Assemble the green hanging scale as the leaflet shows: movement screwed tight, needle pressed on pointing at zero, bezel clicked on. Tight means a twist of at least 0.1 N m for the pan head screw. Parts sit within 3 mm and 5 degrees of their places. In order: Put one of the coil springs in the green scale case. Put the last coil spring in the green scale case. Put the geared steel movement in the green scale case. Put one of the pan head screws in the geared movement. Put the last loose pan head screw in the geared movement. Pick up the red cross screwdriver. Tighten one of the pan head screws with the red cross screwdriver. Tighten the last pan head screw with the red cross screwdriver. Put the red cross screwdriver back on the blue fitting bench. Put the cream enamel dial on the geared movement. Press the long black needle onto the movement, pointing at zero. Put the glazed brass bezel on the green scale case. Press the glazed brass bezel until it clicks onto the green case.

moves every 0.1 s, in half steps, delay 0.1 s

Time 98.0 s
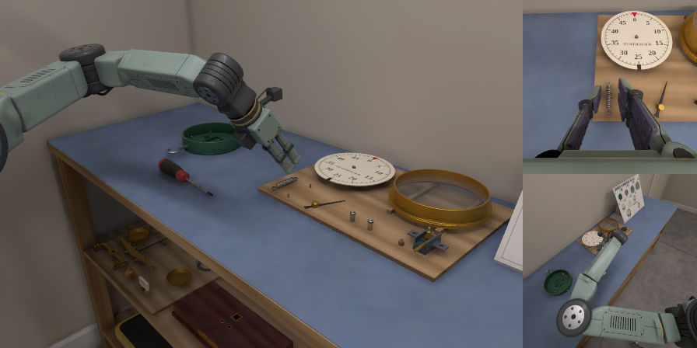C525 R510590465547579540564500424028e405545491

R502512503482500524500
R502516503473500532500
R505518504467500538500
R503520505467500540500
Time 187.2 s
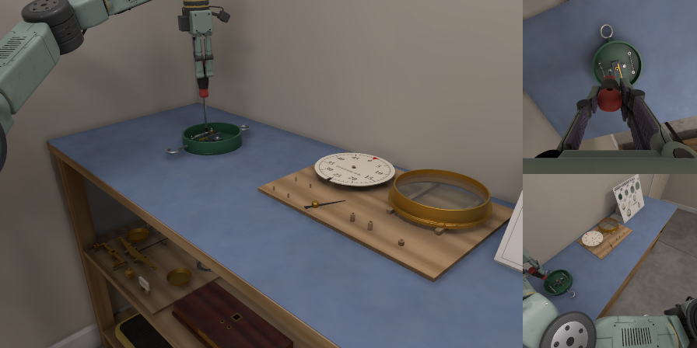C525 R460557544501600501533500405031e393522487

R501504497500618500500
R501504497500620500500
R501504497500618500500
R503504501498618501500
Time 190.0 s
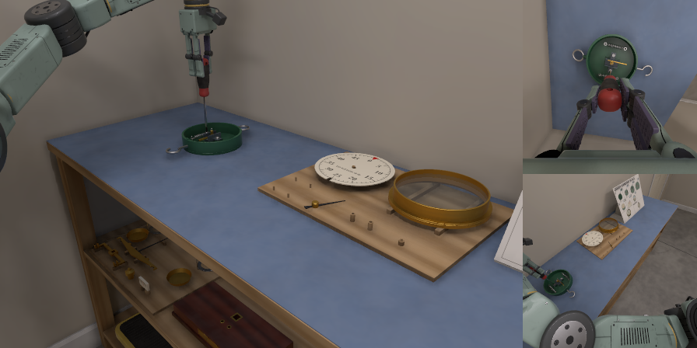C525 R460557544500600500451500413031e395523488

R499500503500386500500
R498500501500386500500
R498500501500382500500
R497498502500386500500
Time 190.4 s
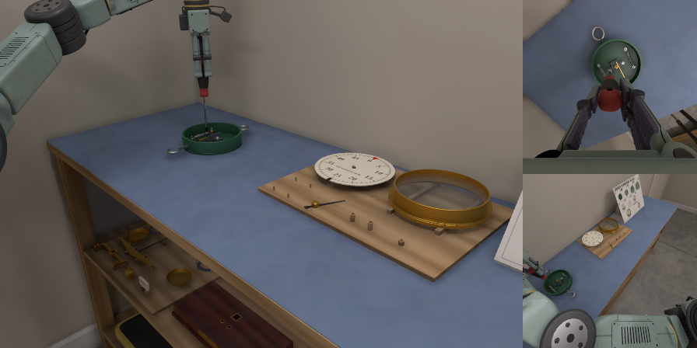C525 R460557544500600500531500405031e395522487

R497498502500384500500
R497500499500384500500
R497500499500384500500
R497500499500382500500
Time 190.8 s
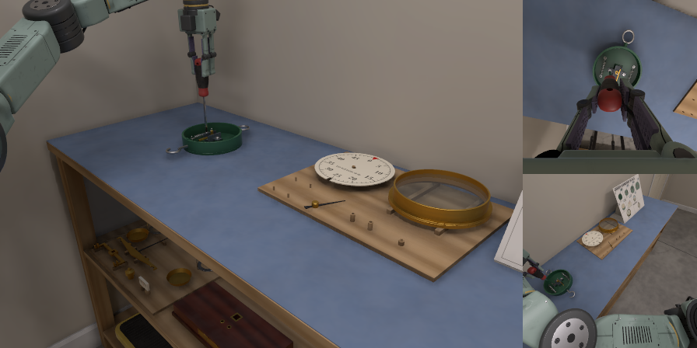C525 R460557544500600500590500457031e394521487

R498500497500382500500
R498500497500384500500
R499500498500382500500
R496500498499386498500
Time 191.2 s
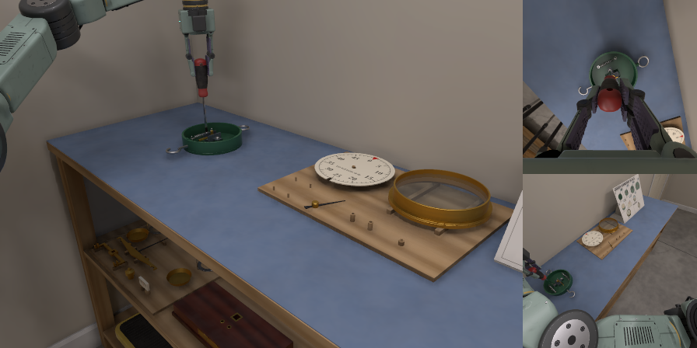C525 R459557544500600501593500537031e393519486

R500500496500392500500
R501502497500430500500
R503506501498478501500
R499506503497540499500
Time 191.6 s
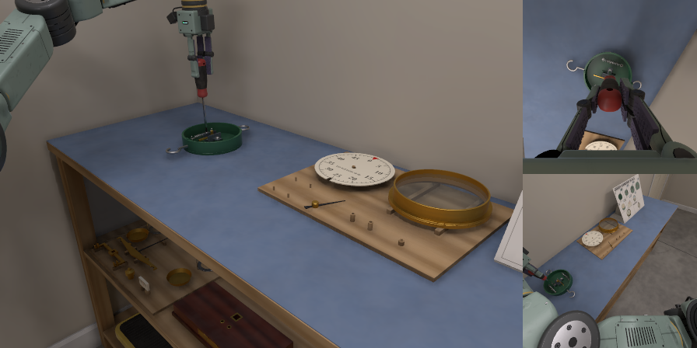C525 R459557543500600501547499588031e392517485

R500506504497588499500
R500504500500612500500
R501504502500618500500
R501504502500618500500
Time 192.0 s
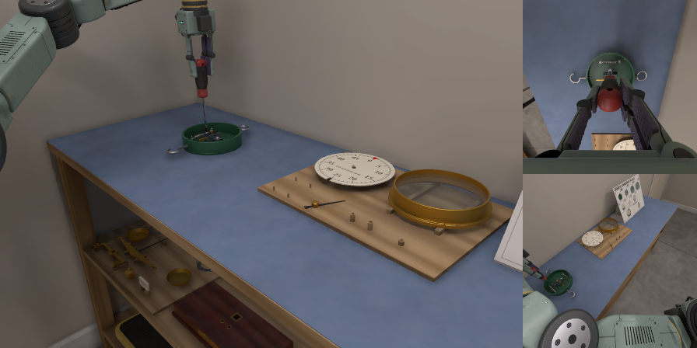C525 R459557544500600500582500557031e393519486

R504504502498616501500
R503504501500620500500
R502504499500618500500
R500504500499618498500
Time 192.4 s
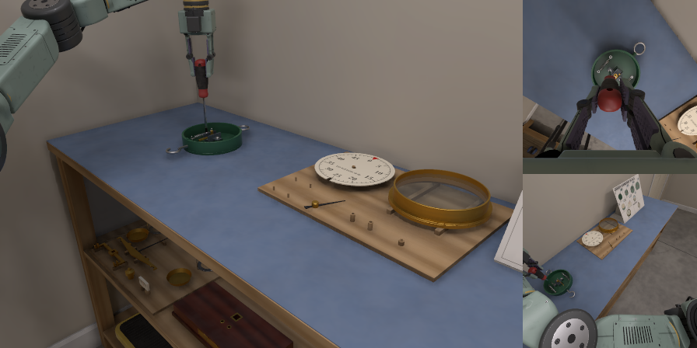C525 R460557544500600500598500479031e394521487

R504504500498618501500
R503504501498616501500
R502504499500620500500
R499504498499616498500
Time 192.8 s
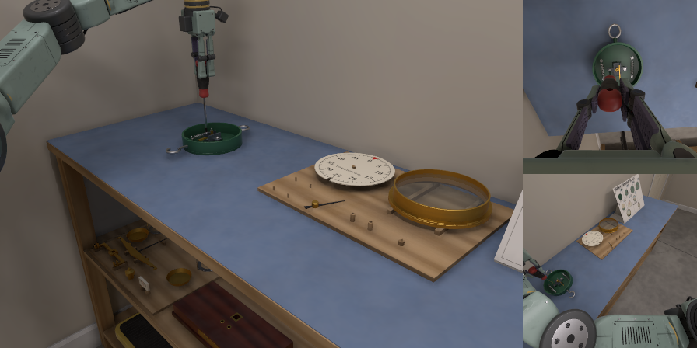C525 R460557544500600500551501414031e395522487

R499504498499618498500
R501504497500618500500
R501504497500618500500
R502504499498618501500
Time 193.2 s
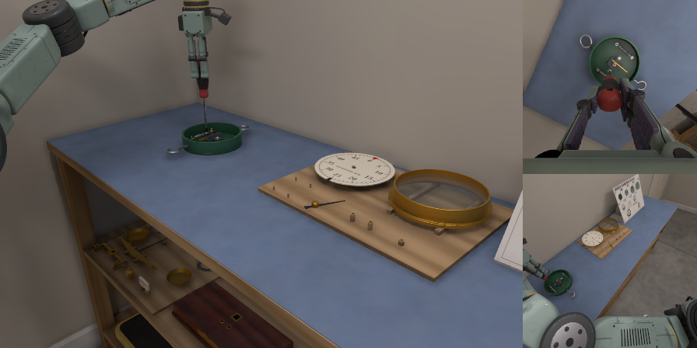C525 R460557543500600501472501404031e394523488

R498504501497616499500
R497504499499620498500
R497504499499620498500
R499504498500620500500
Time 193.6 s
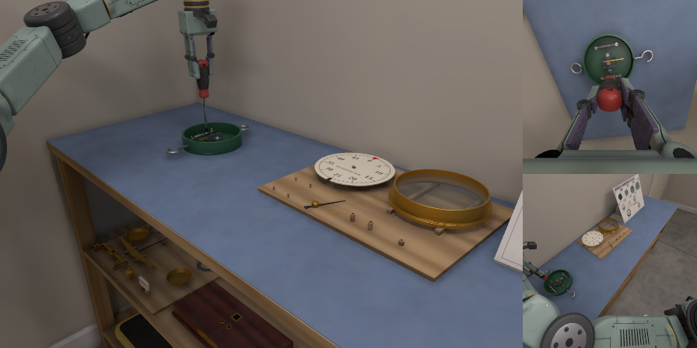C525 R460557543500600500411500455031e393525488

R499504498500616500500
R499504498500618500500
R496504500499610498500
R496504500499572498500
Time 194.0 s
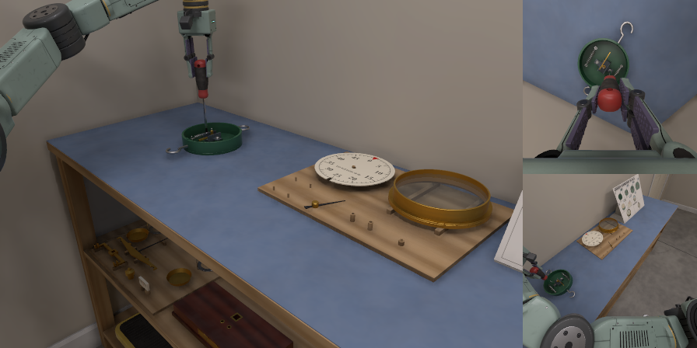C525 R459558543500600501406500534031e393526489

R498504501499530498500
R503504501498508501500
hold
hold
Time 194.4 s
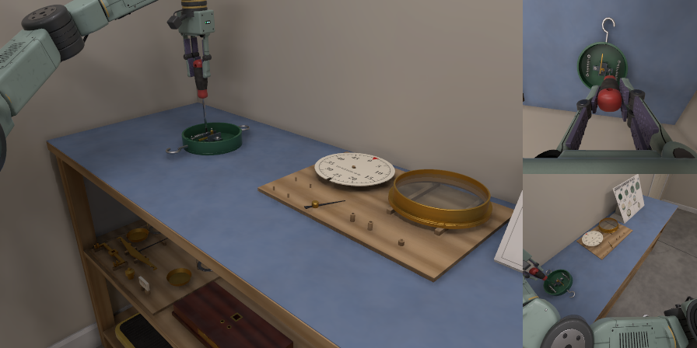C525 R459558543501600500422500562031e393526489

R500500500
R498496501499494498500
R500494500499456498500
R503496498500412500500
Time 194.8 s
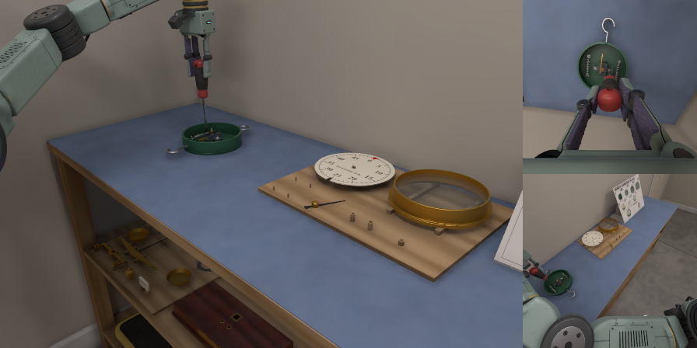C525 R459557543500600500421500561031e393526489

R502498499500390500500
R503500501500386500500
R503500501500384500500
R503500501500384500500
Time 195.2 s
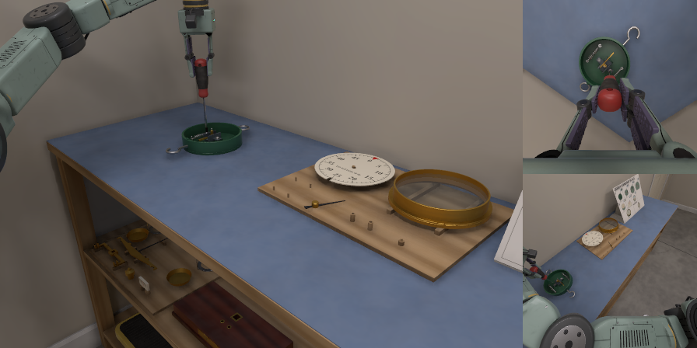C525 R460557543500600500400500496031e393525488

R501500502500382500500
R498498504499386498500
R502498503500386500500
R501500502500382500500
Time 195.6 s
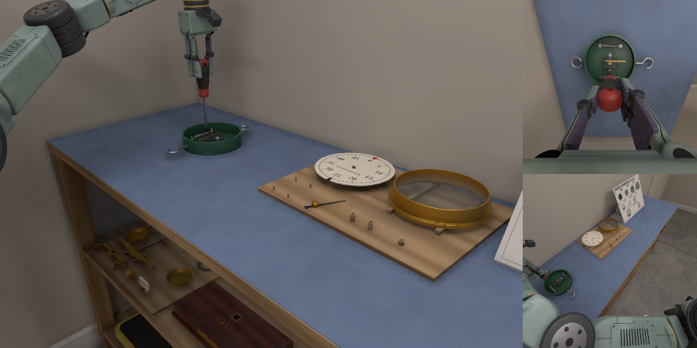C525 R460557543500600500434500425031e394524488

R501500502500382500500
R498500504500384500500
R499500503500386500500
R498500501500384500500
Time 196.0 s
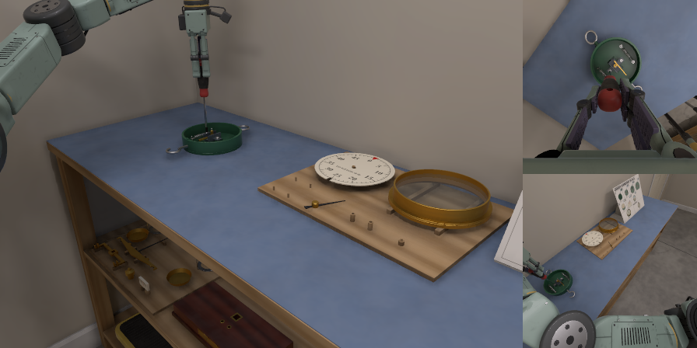C525 R460557544500600500510500400031e394523487

R498498501500386500500
R498498501500384500500
R498500501500384500500
R497500499500386500500
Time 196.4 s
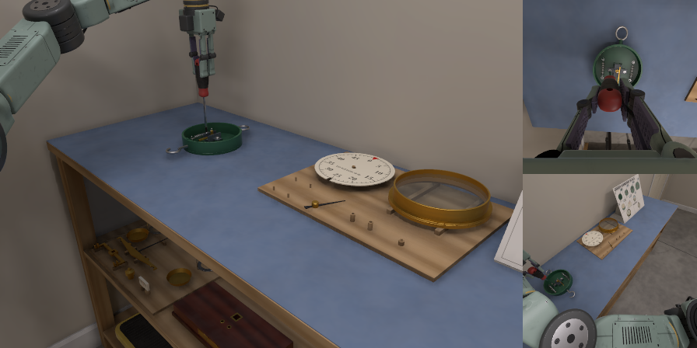C525 R460557544500600500580500440031e394521487

R497500499500384500500
R499500498500384500500
R497500499500384500500
R496500498500382500500
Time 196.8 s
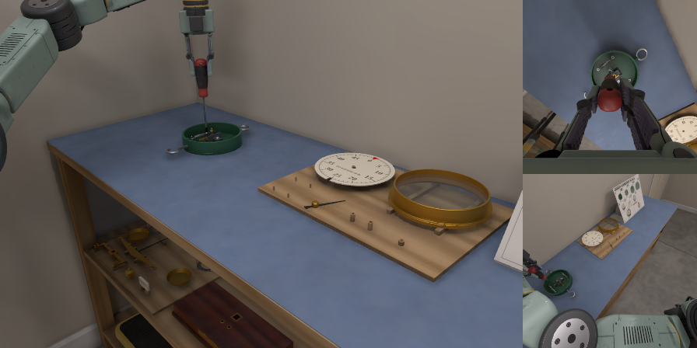C525 R459557544500600500599500517031e394520486

R494500499499382498500
R499500498500392500500
R501502497500430500500
R501506497500478500500
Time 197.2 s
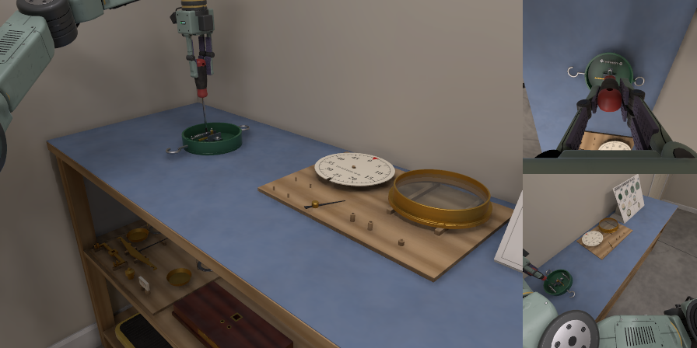C525 R459557544501600500556500583031e392518486

R500506500500540500500
R502506503498588501500
R502504503498610501500
R501504502500618500500
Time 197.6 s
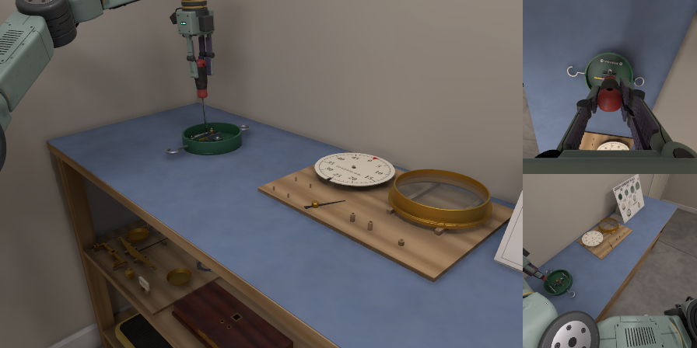C525 R459558544500600500569499572031e393518486

R503504501500616500500
R501504502500618500500
R503504501500620500500
R502504499500618500500
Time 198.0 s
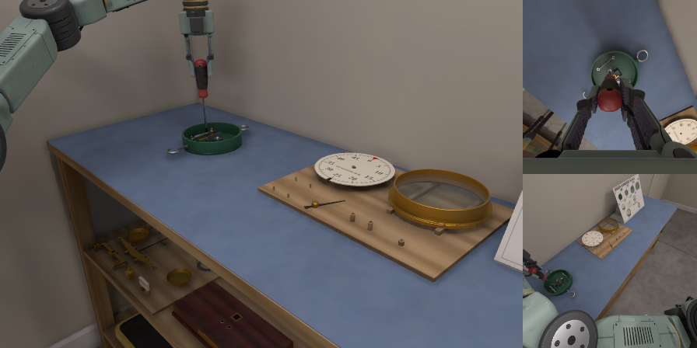C525 R459558544500600501600500499031e393520487

R504504502498618501500
R503504501498618501500
R502504499500618500500
R501504497500618500500
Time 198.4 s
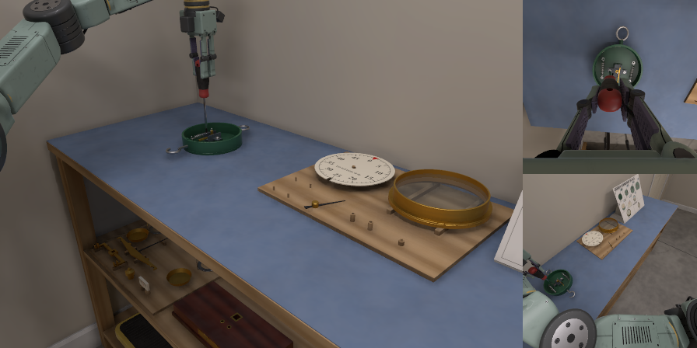C525 R460558544500600500568500426031e394522487

R501504502497616499500
R503504501498620501500
R501504497500616500500
R500504496502620499500
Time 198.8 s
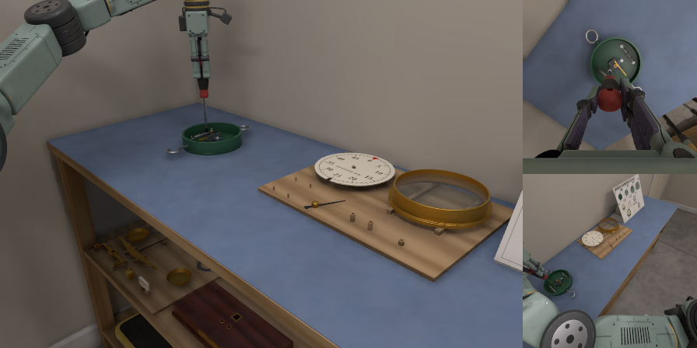C525 R460558544500600500493500400031e395523488

R497504499499620498500
R500504500498616501500
R499504498500616500500
R499504498500620500500
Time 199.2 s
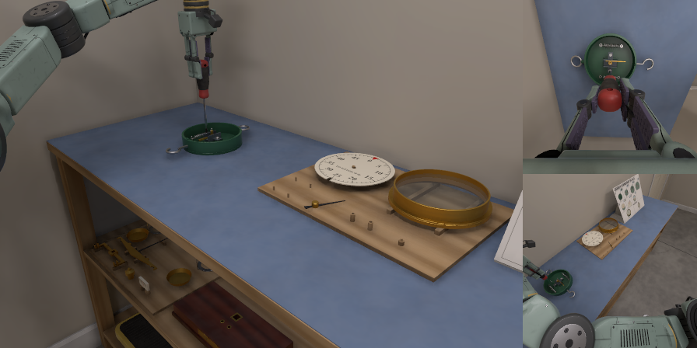C525 R460558543500600500422500437031e394524488

R496504500499620498500
R497504499500618500500
R497506499500618500500
R497506499500612500500
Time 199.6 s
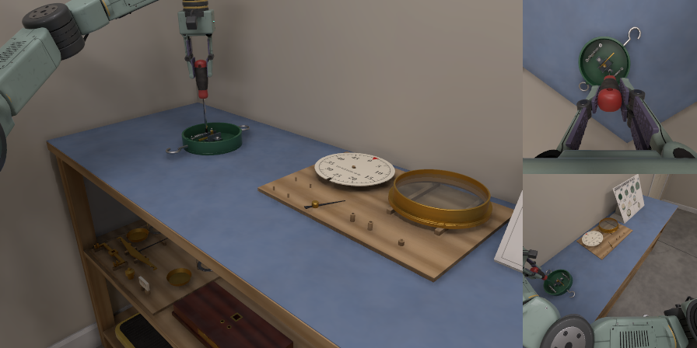C525 R459558543500600500401500514031e392525489

R501504502498574501500
R501504502498530501500
hold
hold
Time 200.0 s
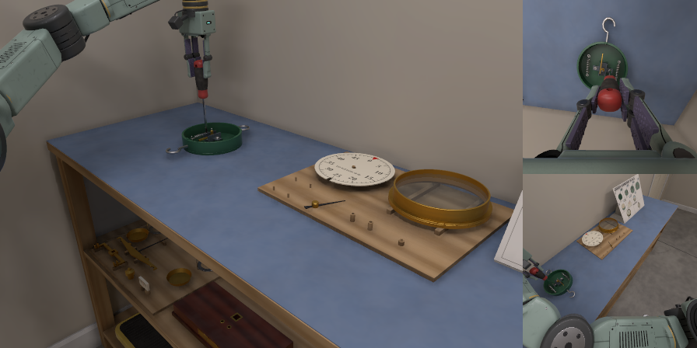C525 R459558543500600500421500562031e393526489

R498500501499502498500
R502496499500494500500
R502494499500456500500
R503496498500414500500
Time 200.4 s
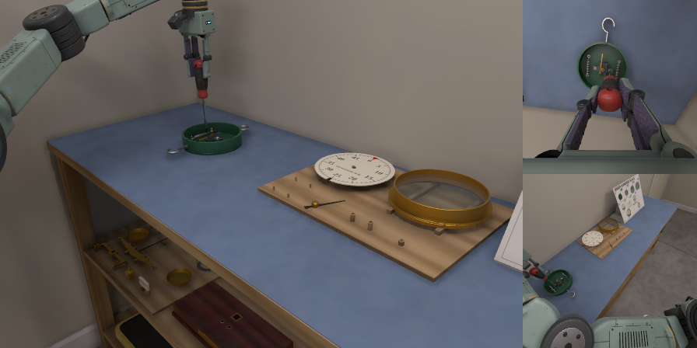C525 R459558543500600500421500561031e393526489

R501498502499388498500
R499500503499384498500
R503500501500382500500
R503500501500382500500
